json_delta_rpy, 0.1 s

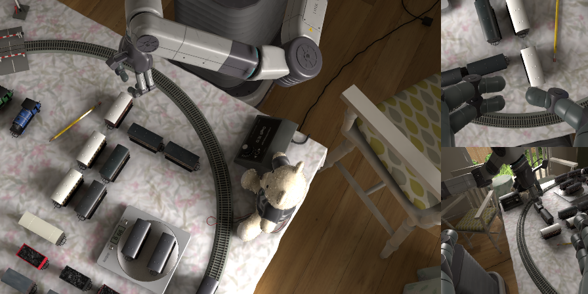R 531 -254 356, 12 94 -32, 95 -20 -23, 126, tips 0 -75 146, 12 74 147, -12 74 147. L 662 45 189, 31 -5 -95, -30 -95 -5, 20, tips 0 20 129, 12 -17 131, -12 -17 131. Camera 1125 483 1336, -35 -14 -92, -50 86 6

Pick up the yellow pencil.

{"left": {"position": {"x": 6.1, "y": -17.1, "z": -10.3}, "rotation": {"roll": 1.7, "pitch": 1.5, "yaw": 0.5}}}
